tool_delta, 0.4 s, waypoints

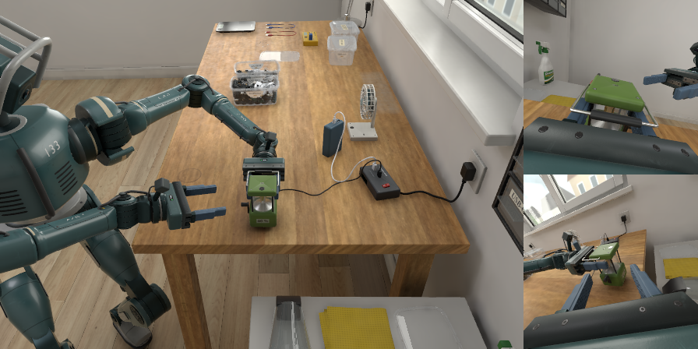R -130 636 752, 91 18 37, 35 10 -93, 68. L -20 666 808, -4 5 -100, -100 0 4, 57. Camera 761, -2 60 80, 100 3 0

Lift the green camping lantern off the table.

R500500499500500500528 L530510504512498495490
